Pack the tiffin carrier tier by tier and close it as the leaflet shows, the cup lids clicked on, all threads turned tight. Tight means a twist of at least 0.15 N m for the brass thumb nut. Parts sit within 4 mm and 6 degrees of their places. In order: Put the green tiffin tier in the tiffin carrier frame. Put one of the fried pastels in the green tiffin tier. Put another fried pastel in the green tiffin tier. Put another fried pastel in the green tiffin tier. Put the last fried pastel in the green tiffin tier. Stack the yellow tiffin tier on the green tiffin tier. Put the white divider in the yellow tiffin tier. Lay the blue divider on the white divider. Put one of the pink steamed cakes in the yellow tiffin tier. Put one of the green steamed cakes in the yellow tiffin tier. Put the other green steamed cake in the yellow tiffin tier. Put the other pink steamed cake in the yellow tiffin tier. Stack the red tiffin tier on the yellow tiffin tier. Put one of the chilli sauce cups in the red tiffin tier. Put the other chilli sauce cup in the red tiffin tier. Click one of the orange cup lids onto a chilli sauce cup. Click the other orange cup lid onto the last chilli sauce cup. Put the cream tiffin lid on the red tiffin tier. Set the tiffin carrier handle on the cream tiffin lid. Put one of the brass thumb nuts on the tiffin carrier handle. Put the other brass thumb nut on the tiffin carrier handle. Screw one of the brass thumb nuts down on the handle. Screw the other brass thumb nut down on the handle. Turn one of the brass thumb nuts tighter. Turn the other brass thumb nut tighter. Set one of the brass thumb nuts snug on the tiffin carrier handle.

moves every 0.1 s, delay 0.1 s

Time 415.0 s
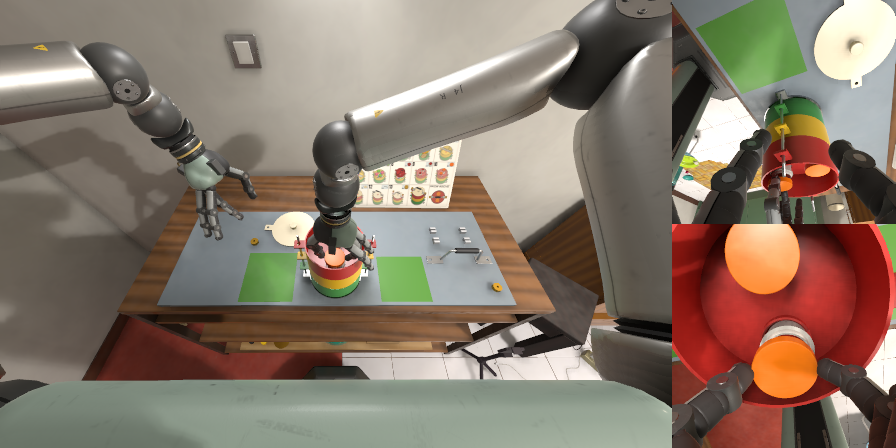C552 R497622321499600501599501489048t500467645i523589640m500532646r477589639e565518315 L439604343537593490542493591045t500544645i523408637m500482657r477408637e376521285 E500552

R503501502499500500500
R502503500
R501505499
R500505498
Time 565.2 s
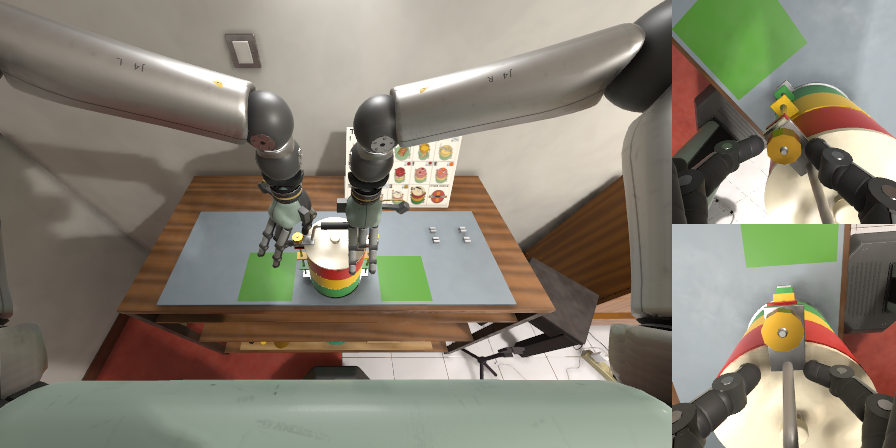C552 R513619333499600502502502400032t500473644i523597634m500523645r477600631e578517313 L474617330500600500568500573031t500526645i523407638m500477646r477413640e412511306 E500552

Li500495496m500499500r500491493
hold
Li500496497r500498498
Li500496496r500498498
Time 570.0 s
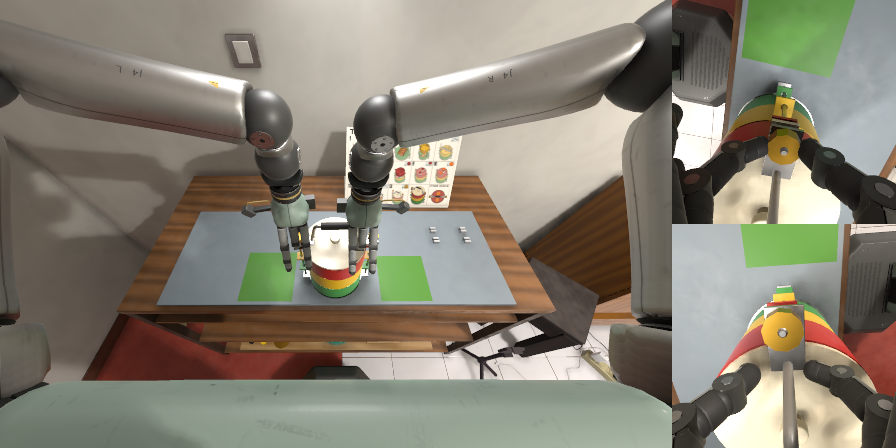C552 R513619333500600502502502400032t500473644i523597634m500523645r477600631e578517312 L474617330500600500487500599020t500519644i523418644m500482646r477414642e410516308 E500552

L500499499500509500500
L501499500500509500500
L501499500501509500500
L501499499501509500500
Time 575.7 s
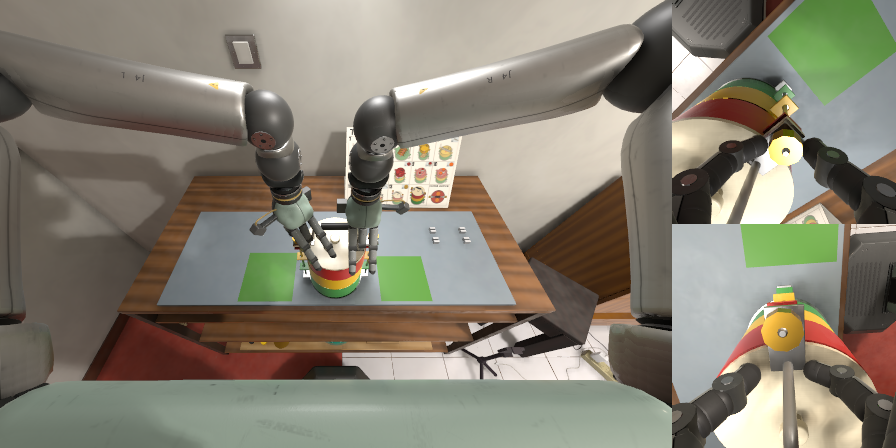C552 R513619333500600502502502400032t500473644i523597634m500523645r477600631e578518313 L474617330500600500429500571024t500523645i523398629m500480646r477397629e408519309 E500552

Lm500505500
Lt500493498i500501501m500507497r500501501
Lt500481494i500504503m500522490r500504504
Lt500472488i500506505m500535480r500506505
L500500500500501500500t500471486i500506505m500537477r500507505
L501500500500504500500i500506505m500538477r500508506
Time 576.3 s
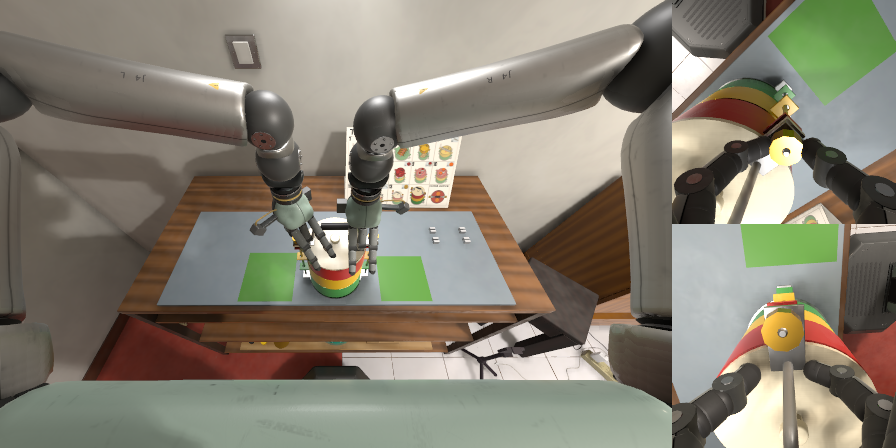C552 R513619333500600502502502400032t500473644i523597634m500523645r477600631e578518313 L474617330500600500429500571020t500521645i523401632m500484646r477401632e409519309 E500552

L501499500500507500500i500506505r500505504
L501499499500508500500i500507505
L501499499500509500500i500506504r500501500
L501499500500509500500
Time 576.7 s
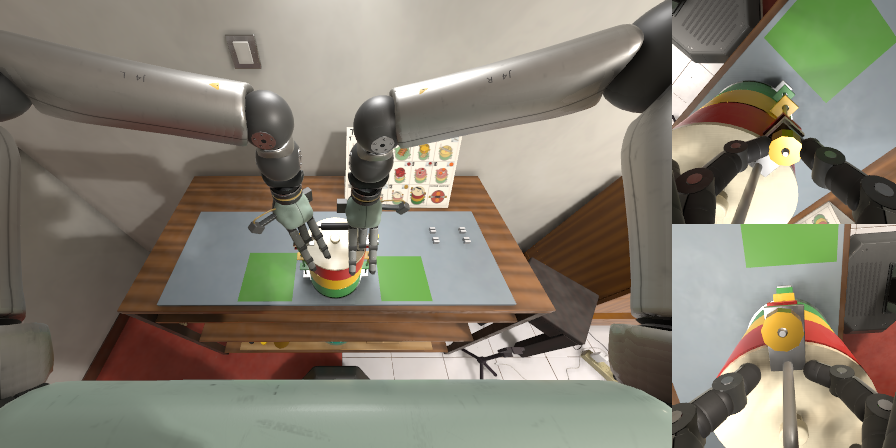C552 R513619333500600502502502400032t500473644i523597634m500523645r477600631e578518313 L474617330500600500436500576019t500520644i523408638m500484646r477411640e409519309 E500552

L501499500500509500500i500504502
L501499499500509500500i500504502r500504502
L501499499500509500500i500504502r500506504
L501499499500509500500i500505502r500507504
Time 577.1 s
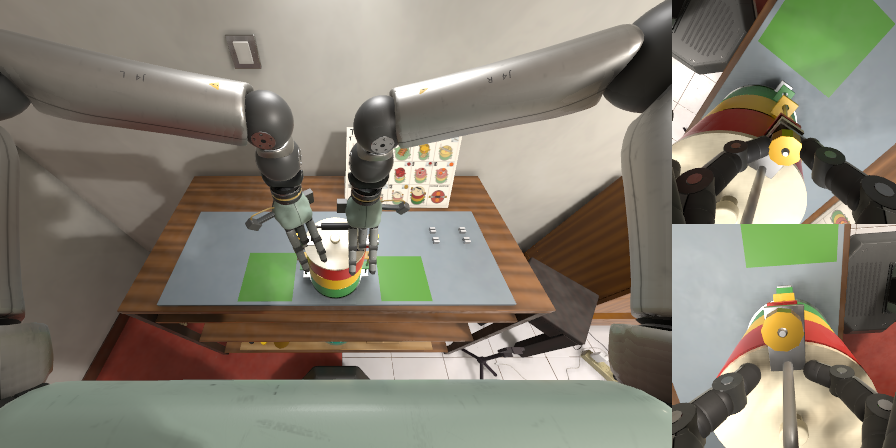C552 R513619333500600502502502400032t500473644i523597634m500523645r477600631e578518313 L474617330500600500446500584019t500520644i523414641m500484646r477412640e409518309 E500552

L501499499500509500500e503495499
L501499499501509500500i500505502r500501500
L501499500501509500500i500504502r500501500
L501499500500509500500
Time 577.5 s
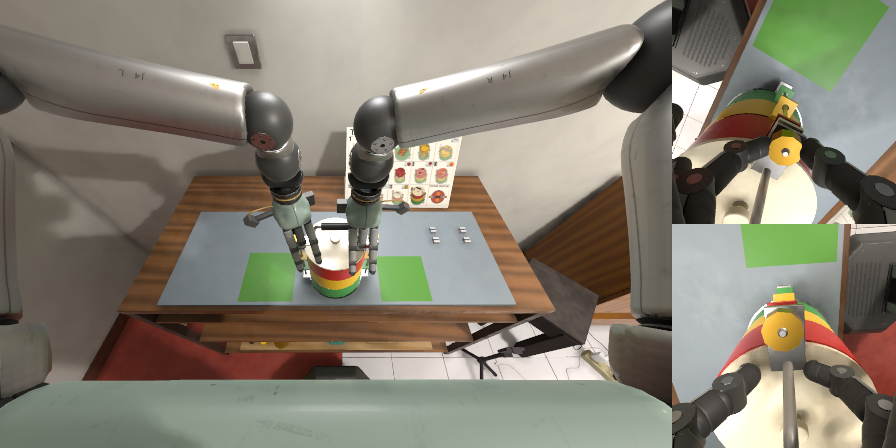C552 R513619333500600502502502400032t500473643i523597634m500523645r477600631e578518313 L474617330500600500458500591019t500520644i523419644m500484646r477419644e409517308 E500552

L501499499500509500500r500503501
L501499499500509500500
L501499500500509500500
L501499500500509501500
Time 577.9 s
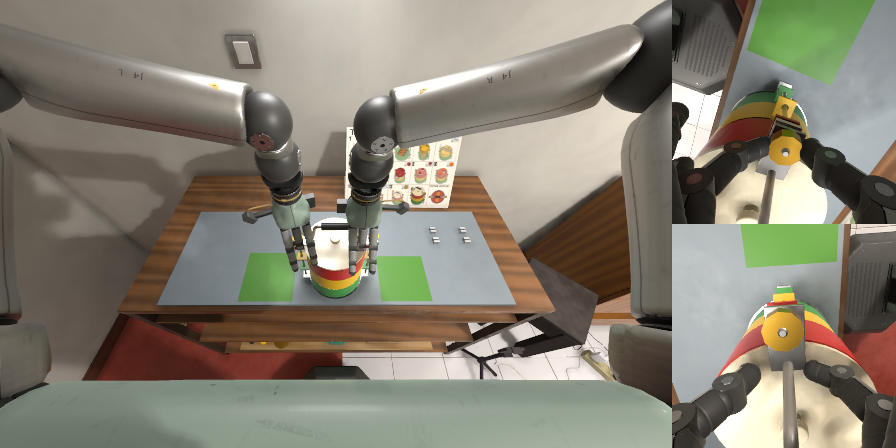C552 R513619333500600502502502400032t500473643i523597634m500523645r477600631e578518313 L474617330501600500470500595019t500520644i523422645m500484646r477421645e409517308 E500552

L501499499500509501500
L501499499500509500500
L501499499500509500500
L501499499500510500500
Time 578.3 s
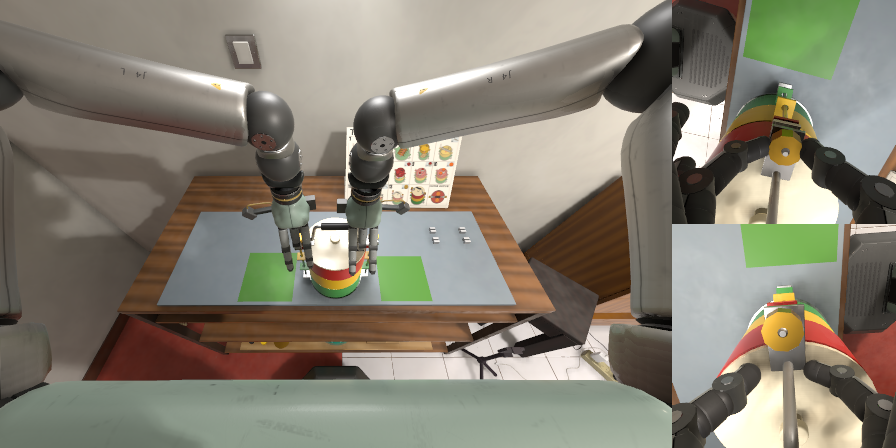C552 R513619333500600502502502400032t500473643i523597634m500523645r477600631e578518313 L474617330500600500483500599019t500520644i523422645m500484646r477422645e410516308 E500552

L502499500500510500500
L502499500500509500500
L502499499500509500500
L501499499501509500500
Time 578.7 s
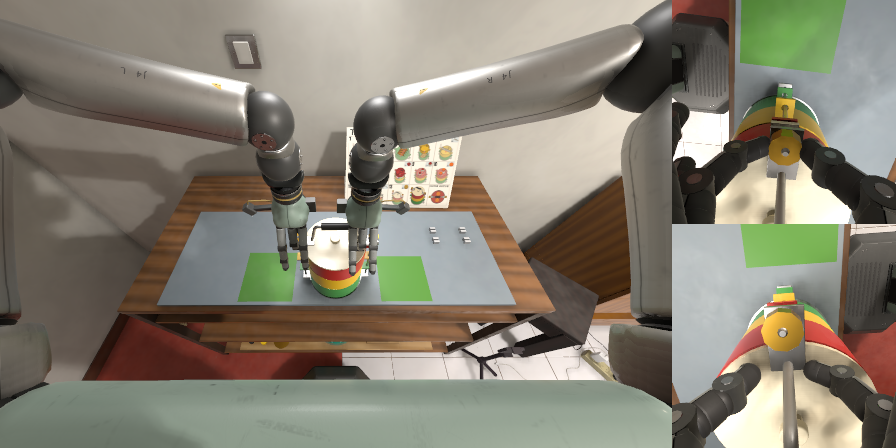C552 R513619333500600502502502400032t500473643i523597634m500523645r477600631e578518313 L474617330500600500497500600019t500520644i523422645m500484646r477422645e410516308 E500552

L502499499501509500500
L502499499500509500500
L502499500500509499500
L502499500500510499500e502496498
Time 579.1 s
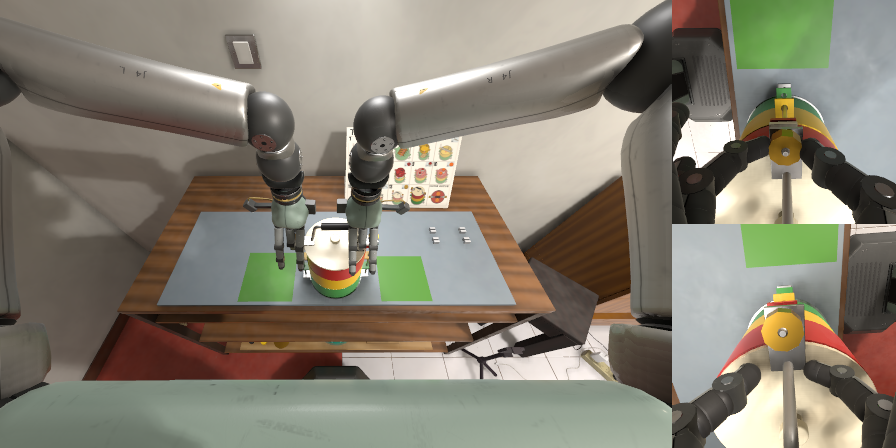C552 R513619333500600502502502400032t500473643i523597634m500523645r477600631e578518313 L474617330500600500510500600019t500520644i523422645m500484646r477422645e410515308 E500552

L501499499500509500500
L502499499500507500500
L502499499500505500500
L502499499500503500500
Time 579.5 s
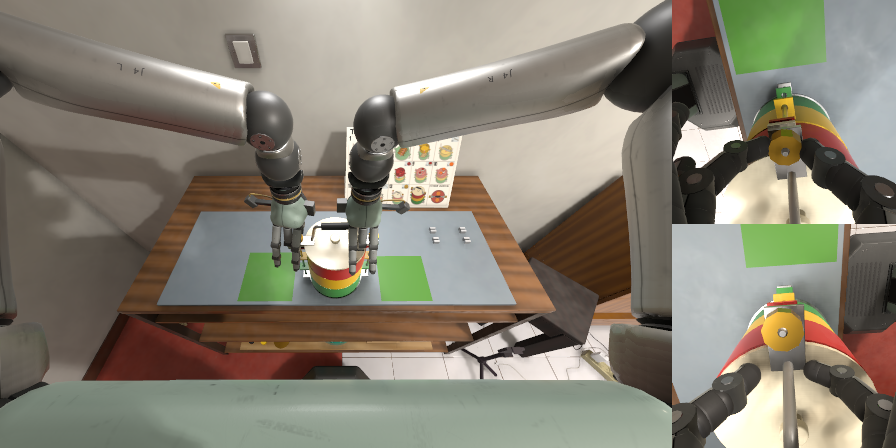C552 R513619333500600502502502400032t500473643i523597634m500523645r477600631e578517313 L474617330500600500522500598019t500520644i523422645m500484646r477422645e411514307 E500552

L502499499500503500500
L502499499500503500500
L502499499501504500500
L502499499501506500500
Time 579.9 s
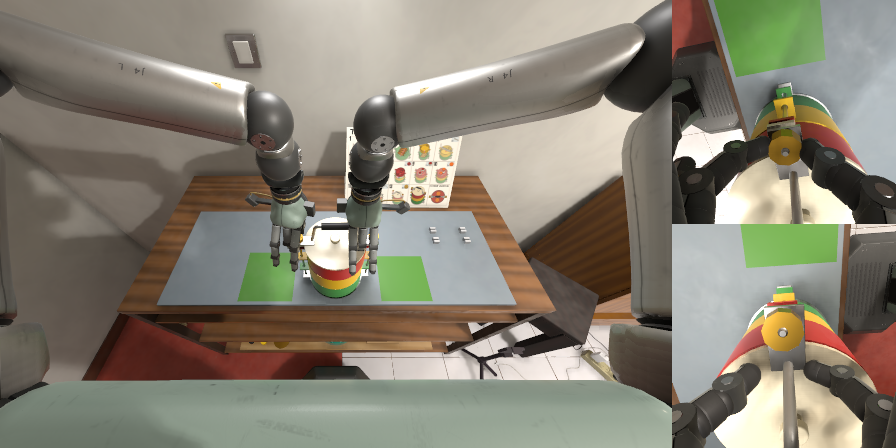C552 R513619333500600502502502400032t500473643i523597634m500523645r477600631e578517312 L474617330500600500526500597019t500520644i523422645m500484646r477422645e411513307 E500552

L502499499500508500500
L502499500500509500500
L501499500500509500500
L501499499500509499500
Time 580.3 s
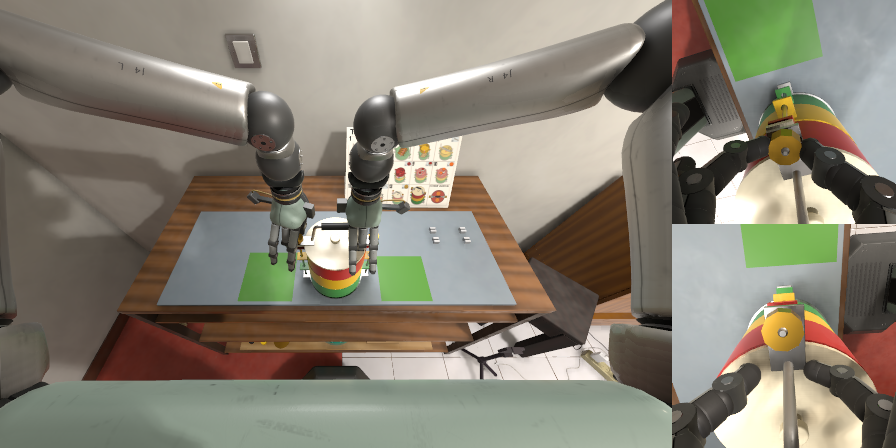C552 R513619333500600502502502400032t500473643i523597634m500523645r477600631e578517313 L474617330500600500536500593019t500520644i523422645m500484646r477422645e411513307 E500552

L501499499500509499500
L501499500500509500500
L502499499500509500500
L502499499500510500500
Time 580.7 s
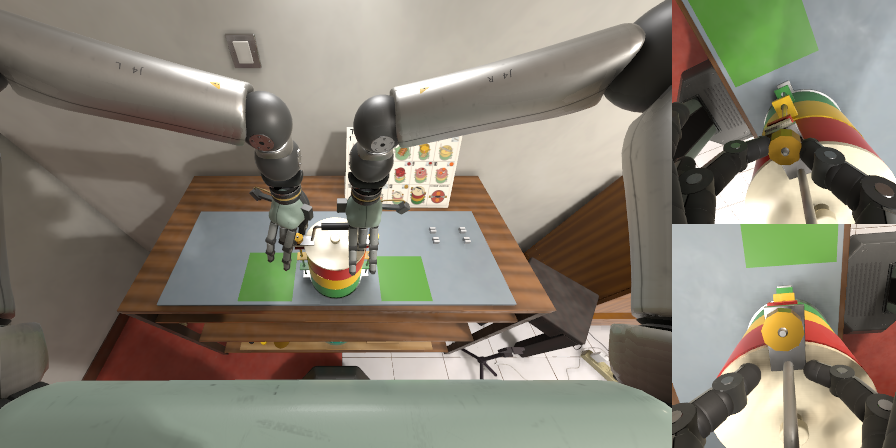C552 R513619333500600502502502400032t500473643i523597634m500523645r477600631e578517313 L474617330500600500548500588019t500520644i523422645m500484646r477422645e411513307 E500552

L501499499500510500500
L501499499500509500500
L502499499500509500500
L502499499500510500500
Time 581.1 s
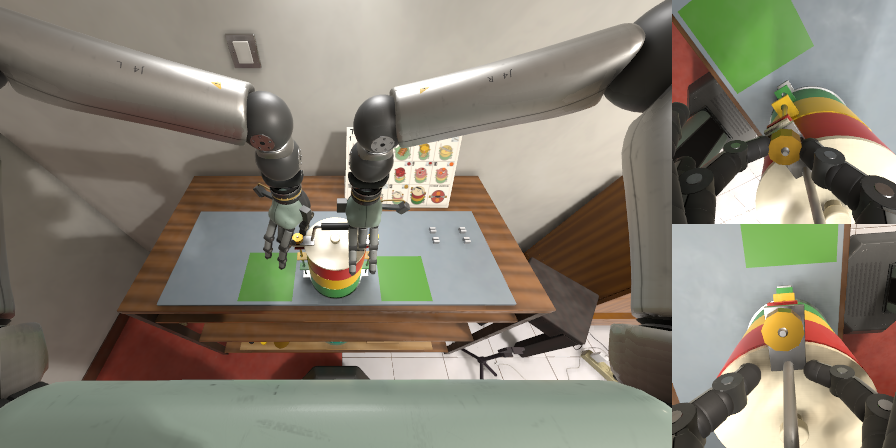C552 R513619333500600502502502400032t500473643i523597634m500523645r477600631e578517313 L474617330500600500559500581019t500520644i523422645m500484646r477422645e411512307 E500552

L501499499501509500500
hold
L502499500500502500500
hold
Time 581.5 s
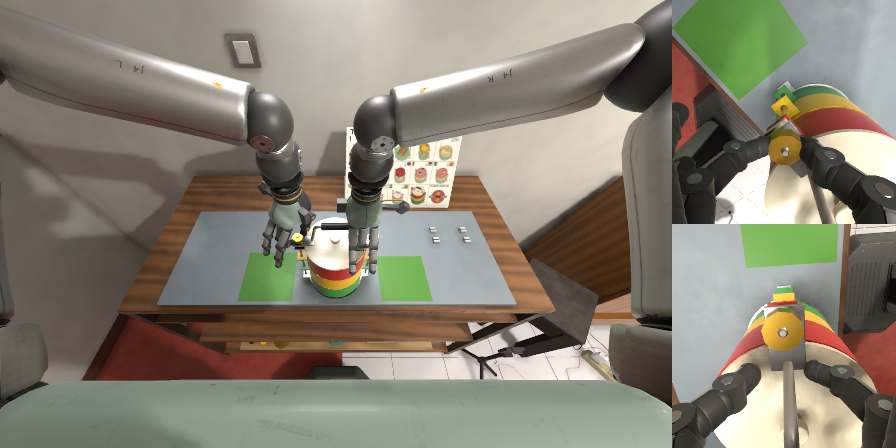C552 R513619333500600502502502400032t500473643i523597634m500523645r477600631e578517313 L474617330500600500568500574019t500520644i523422645m500484646r477422645e412512306 E500552

hold
Lt500480492m500531484
Lt500493498m500511496
L501499499t500501500m500500501
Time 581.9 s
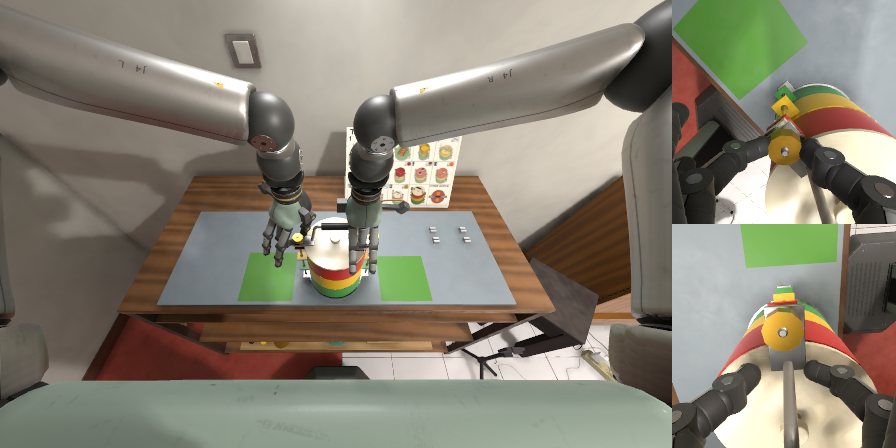C552 R513619333500600502502502400032t500473643i523597634m500523645r477600631e578517313 L474617330500600500568500573020t500520644i523422645m500482646r477422645e412512307 E500552

Lm500499500
Lt500501500
Lm500500499
Lt500503499m500499499
Lt500504499m500497499
hold
Lt500502500i500495498m500497500r500496498
Li500486493m500497501r500487493
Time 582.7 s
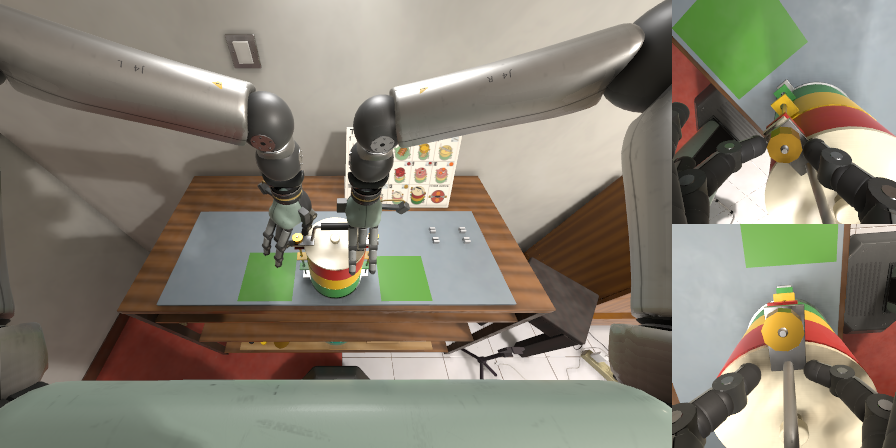C552 R513619333500600502502502400032t500473643i523597634m500523645r477600631e578518313 L474617330500600500568500573029t500525644i523422645m500478646r477422645e412512307 E500552

Lt500500501i500484490r500483490
Li500484489r500484490
Lt500500501i500488491r500488492
Li500491493r500492494
